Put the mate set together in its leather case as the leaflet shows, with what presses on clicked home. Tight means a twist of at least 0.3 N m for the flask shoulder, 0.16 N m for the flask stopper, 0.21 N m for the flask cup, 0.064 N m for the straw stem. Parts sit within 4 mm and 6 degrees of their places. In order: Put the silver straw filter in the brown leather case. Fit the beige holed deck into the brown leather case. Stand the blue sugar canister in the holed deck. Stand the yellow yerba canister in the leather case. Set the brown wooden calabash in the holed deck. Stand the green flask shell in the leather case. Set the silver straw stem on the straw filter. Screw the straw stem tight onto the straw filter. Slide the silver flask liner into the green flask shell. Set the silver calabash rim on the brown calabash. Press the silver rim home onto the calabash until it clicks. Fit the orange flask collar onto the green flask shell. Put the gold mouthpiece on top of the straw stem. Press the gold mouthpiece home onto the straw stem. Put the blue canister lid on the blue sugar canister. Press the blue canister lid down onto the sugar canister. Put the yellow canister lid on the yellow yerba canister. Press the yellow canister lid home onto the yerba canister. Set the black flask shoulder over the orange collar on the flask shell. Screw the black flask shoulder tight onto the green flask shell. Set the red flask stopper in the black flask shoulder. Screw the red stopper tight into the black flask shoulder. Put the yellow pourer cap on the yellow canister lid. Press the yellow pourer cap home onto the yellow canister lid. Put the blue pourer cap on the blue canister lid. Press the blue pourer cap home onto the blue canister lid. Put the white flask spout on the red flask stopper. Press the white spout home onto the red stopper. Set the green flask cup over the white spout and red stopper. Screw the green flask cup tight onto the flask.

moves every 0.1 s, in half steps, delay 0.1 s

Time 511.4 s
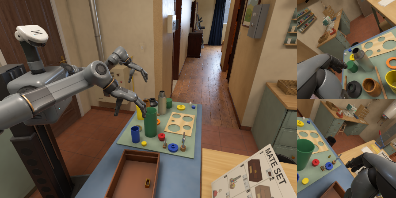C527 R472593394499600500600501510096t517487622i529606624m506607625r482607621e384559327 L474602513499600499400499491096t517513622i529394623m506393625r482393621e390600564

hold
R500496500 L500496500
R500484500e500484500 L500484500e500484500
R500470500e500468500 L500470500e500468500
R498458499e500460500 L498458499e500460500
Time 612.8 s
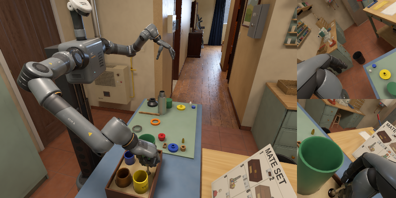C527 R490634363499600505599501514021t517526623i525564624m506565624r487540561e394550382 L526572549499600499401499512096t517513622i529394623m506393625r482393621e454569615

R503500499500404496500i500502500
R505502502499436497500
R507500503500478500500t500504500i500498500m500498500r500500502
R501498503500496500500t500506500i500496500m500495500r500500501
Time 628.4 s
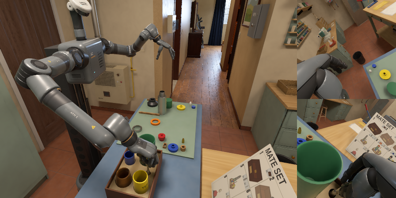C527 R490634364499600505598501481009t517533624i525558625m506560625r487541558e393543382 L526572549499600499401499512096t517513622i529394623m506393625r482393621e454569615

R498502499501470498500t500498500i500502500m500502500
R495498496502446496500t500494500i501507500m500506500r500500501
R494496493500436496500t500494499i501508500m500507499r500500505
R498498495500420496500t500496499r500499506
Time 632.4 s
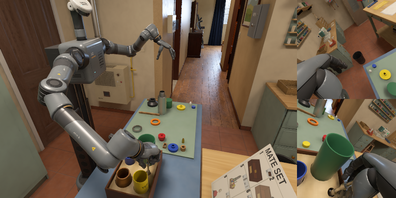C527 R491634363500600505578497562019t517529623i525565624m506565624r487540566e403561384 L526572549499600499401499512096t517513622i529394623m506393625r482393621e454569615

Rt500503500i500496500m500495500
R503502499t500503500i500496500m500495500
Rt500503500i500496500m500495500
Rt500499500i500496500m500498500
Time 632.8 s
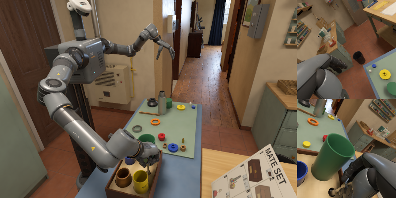C527 R491635363500600505578497562011t517532623i525560624m506560625r487540566e403561384 L526572549499600499401499512096t517513622i529394623m506393625r482393621e454569615

Ri500496500m500501500
Ri500495500
Rt501507498i500498499m500496498
R500500500500506500500t501512497i500497498m500493498r500500497
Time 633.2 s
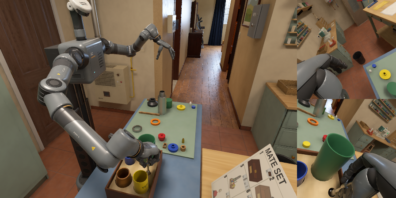C527 R490634363500600505578497562011t517531623i524557625m506560625r487540566e403561384 L526572549499600499401499512096t517513622i529394623m506393625r482393621e454569615

R498500499499544502500t501510498i500499499m500495499
R496500500500584504500t501510498i500497499r500500497
R495498502501588503500t501511497i500495498m500494497r500500497
R498500504499574502500t501512496i500494497m500493496r500500497
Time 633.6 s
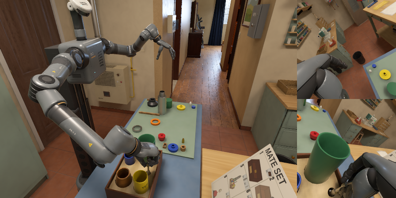C527 R490635363499600505597500526008t517534623i524558624m506559625r487540563e393551382 L526572549499600499401499512096t517513622i529394623m506393625r482393621e454569615

R504500502499566502500t501514495i499493497m500492496r500500497
R506500501499554502500t502517494i499493498m500491496r500500497
R506498501500528500500
R504498500t501510497i500496499m500494498
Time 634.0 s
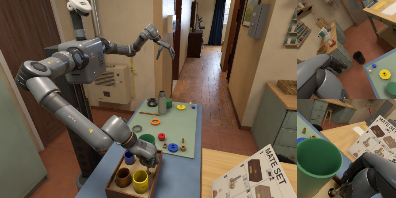C527 R491635364500600505598501482007t517534623i524557624m506558624r487540559e393543382 L526572549499600499401499512096t517513622i529394623m506393625r482393621e454569615

R501500498t500501499i500499499m500499499r500500501
Rt500499500i500501499m500500499
R500502500t500499500i500502500m500501500
R497500501502490501500t500498500i500502500m500502500r500500501
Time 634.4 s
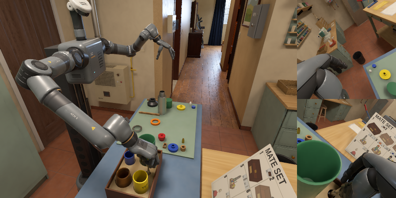C527 R491635363500600505598501481010t517532623i524558624m506559624r487540560e393543382 L526572549499600499401499512096t517513622i529394623m506393625r482393621e454569615

R494500499500462500500t500498500i500503500m500503500
R492498499499440497500t500494500i501507500m500508500r500500502
R493498497500430496500i501507501r500500504
R497498497500414496500r500500505
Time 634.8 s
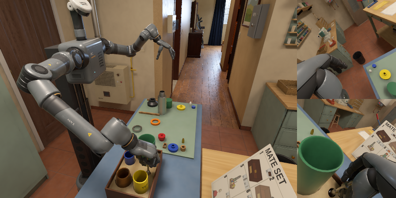C527 R490634363500600505599500513019t517528623i525563624m506565625r487540561e393551382 L526572549499600499401499512096t517513622i529394623m506393625r482393621e454569615

R503500499500404496500m500501500r500500504
R505500502501436498500i500501500
R506500505500478500500t500503501i500497500m500497500r500500502
R501500503t500504501i499495500m500495500r500500501
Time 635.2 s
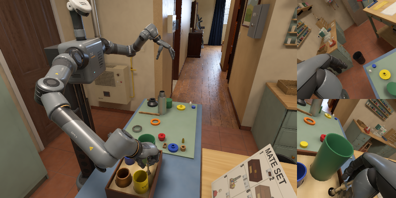C527 R491634363500600506579497562025t517526623i525567625m506568625r487540566e402561384 L526572549499600499401499512096t517513622i529394623m506393625r482393621e454569615

Rt500505500i499495500m500495500
R498500499500500500500t500506500i499494500m500495500
Rt500505500i499494500m500495500
Rt500505500i499494500m500495500
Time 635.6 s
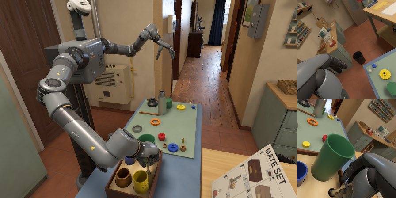C527 R490634363500600505578497562014t517531624i525561625m506562625r487540567e403561384 L525572549499600499401499512096t517513622i529394623m506393625r482393621e454569615

Rt500501500i499494500m500497500
Rt501506498i500497499m500498499
Rt501513495i500495497m500495497r500500498
Rt502520493i499493496m500492496r500500497
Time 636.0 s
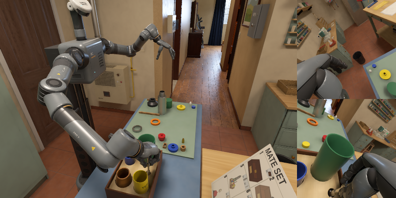C527 R491634363500600505578497562008t517533624i524556625m506559625r487540567e403561384 L526572549499600499401499512096t517513622i529394623m506393625r482393621e454569615

R500500500i499492497r500500497
R499500502500508500500m500491496r500500497
R496500500498548504500r500500497
R491500500499586506500r500500497
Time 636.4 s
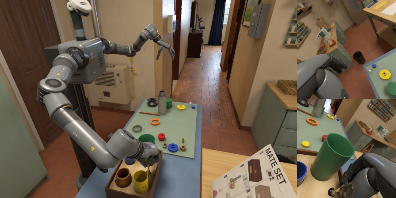C527 R491635363500600505583497556006t516535623i524556625m506559625r487540563e398558383 L526572549499600499401499512096t517513622i529394623m506393625r482393621e454569615

R490498502500590504500r500500497
R497500503499578502500
R505500504499570502500r500501497
R505500502499548502500
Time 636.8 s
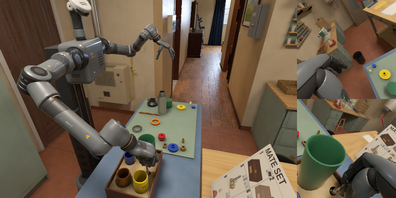C527 R489635364499600505600501496006t516535623i524556625m506559624r487540559e392544382 L525572549499600499401499512096t517513622i529394623m506393625r482393621e454569615

R506498501t502516494m500492496
R503500499t501507498i500497499m500496499r500500501
Rt500499500i500501500m500501500
R498502499t500499500r500499501
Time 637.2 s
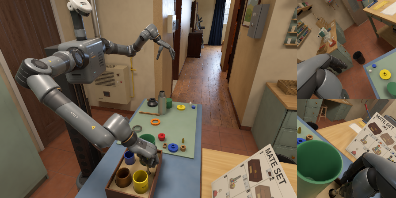C527 R490635364499600505598501481007t516534623i524556625m506560625r487541558e393543382 L526572549499600499401499512096t517513622i529394623m506393625r482393621e454569615

Rt500499500i500502500m500502500
R500500500500480500500t500498500i500502500m500502500
R496500498501454498500t500496500i500504500m500504500
R495498496502438496500t500492500i501510500m500507500r500500504
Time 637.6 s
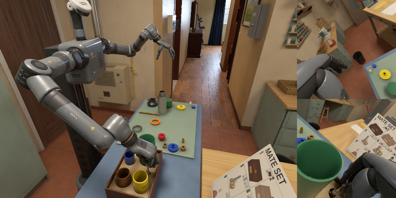C527 R490635364499600505600502492012t516532624i525558625m506562625r487540559e392546382 L526572549499600499401499512096t517513622i529394623m506393625r482393621e454569615

R496498494502426496500t500495500m500505500r500500505
R500498496500408496500m500502500r500500505
R504500500500412496500r500500504
R506500505499450497500r500500503
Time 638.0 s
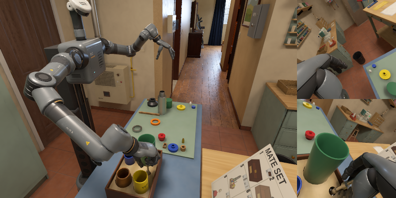C527 R490634363500600505586497551025t516526623i525568625m506568625r487540564e401560383 L525572549499600499401499512096t517513622i529394623m506393625r482393621e454569615

R505500504t501506500i500495500m500495500
R499500502499498502500t501505500
Rt500505500i500495500m500494500
Rt500499500i499495500m500494500
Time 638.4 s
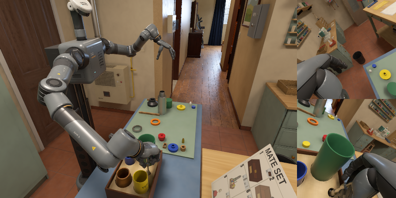C527 R490634363499600505578497562017t517530624i525564625m506563625r487540566e403561384 L526572549499600499401499512096t517513622i529394623m506393625r482393621e454569615

Ri500495500m500494500
Ri499494500m500494500
Ri499494500m500494500
Ri499494500m500494500
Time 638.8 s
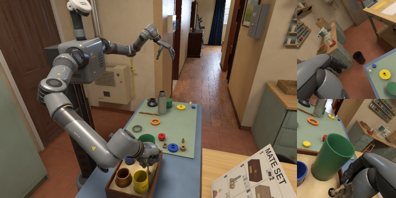C527 R491635363499600505578498562012t517529624i524557625m506556625r487540566e403561384 L526572549499600499401499512096t517513622i529394623m506393625r482393621e454569615

Rt500503499i500498499m500498498
Rt501512497i500497498m500497497r500500499
Rt502519495i500494497m500494496r500500497
R500500500500518500500t501515496m500494497
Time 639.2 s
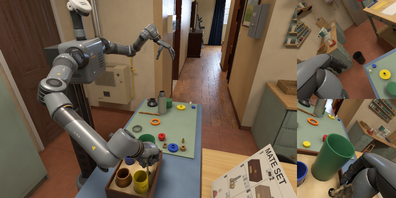C527 R490635363499600505578498562008t517530623i524555625m506554624r487540566e403561384 L526572549499600499401499512096t517513622i529394623m506393625r482393621e454569615

R500500500499562502500t501512497i500494498r500500497
R499500502500590504500r500500497
R499500502501586503500t502514496i499493497m500493497r500500497
R502500501499574502500t502516495i499492497m500492496r500500497
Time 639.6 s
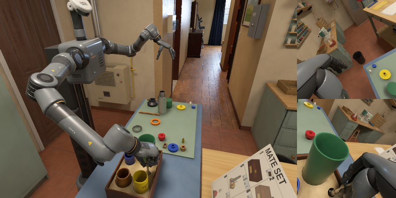C527 R490635363499600506598500519007t516531623i524555625m506555624r487540561e393550382 L525572549499600499401499512096t517513622i529394623m506393625r482393621e454569615

R504500500499564502500t502517495m500491496r500500497
R507500499500540500500r500501498
Rt502514496i499493498m500493497
R503500499t501505499i500497499m500497499
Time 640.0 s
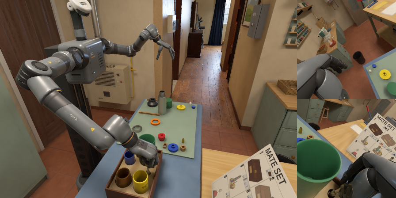C527 R491635363500600505598501481007t516531623i524555625m506554625r487541558e394544382 L526572549499600499401499512096t517513622i529394623m506393625r482393621e454569615

R500502500t500499500i500501500m500501500r500499501
Rt500499500
R500502500502498501500t500498500i500502500m500502500
R497500501500474500500t500498500i500502500m500502500
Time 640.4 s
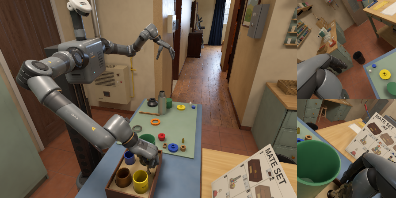C527 R491635363500600505598501481010t517529623i524557625m506556625r487540559e394544382 L526572549499600499401499512096t517513622i529394623m506393625r482393621e454569615

R491498500499446497500t500495500i501506500m500506500r500500501
R486498498500434496500t500494500i501510500m500513499r500500504
R491498496500420496500t500497500m500511499r500500505
R499500497500402496500t500501500m500505500r500500505
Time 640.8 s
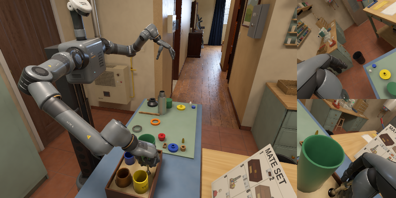C527 R490635363500600505599500514021t516525623i525563625m506563625r487540561e393550382 L526572549499600499401499512096t517513622i529394623m506393625r482393621e454569615

R505500502500420496500r500500504
R507500503500464500500t500503500i500499500m500500501
R504500502t500506500i499494500m500495500
R499500502
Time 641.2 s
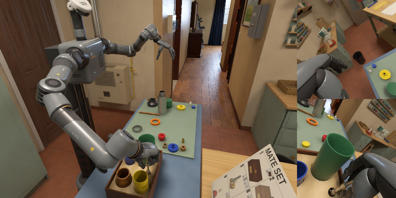C527 R491635363500600506578497562024t517526624i525567625m506568625r487540566e403561384 L526573549499600499401499512096t517513622i529394623m506393625r482393621e454569615

Rt500504500i499494500m500494500
Rt500504500i499494500m500495500
R500502500500500500500t500504500i499494500m500495500
Rt500504500i499494500m500494500
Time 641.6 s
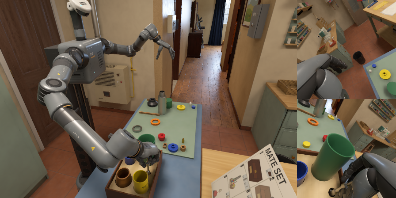C527 R490635363500600505578497562011t517532624i525559625m506561625r487540566e403561384 L525572549499600499401499512096t517513622i529394623m506393625r482393621e454569615

Rt500499500i500499499m500494500
Rt501505498i500496498m500498498
Rt502513496i499493497m500496497r500501498
Rt502516495r500500497
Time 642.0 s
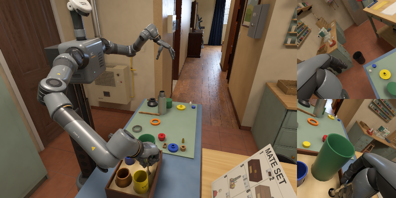C527 R490635363500600505578497562009t517532624i524557625m506558625r487540566e403561384 L526572549499600499401499512096t517513622i529394623m506393625r482393621e454569615

Rr500500497
R500500500499530502500t501513496i499493498m500495498r500500497
R497498501500576504500r500500497
R493498501500590504500t502513496i499492497m500494497r500500497
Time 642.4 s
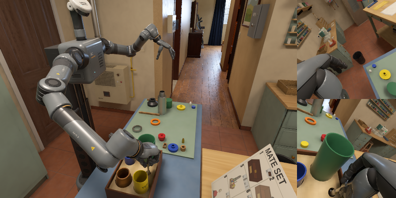C527 R491635363499600505588498548007t516534623i524556625m506558625r487540562e396556383 L526572549499600499401499512096t517513622i529394623m506393625r482393621e454569615

R497498503499578502500t502515495m500493497r500500497
R504498502499568502500t503517494i499491496m500492496
R506500501499560502500t503518494r500501498
R506498501500536500500i499491497r500501498
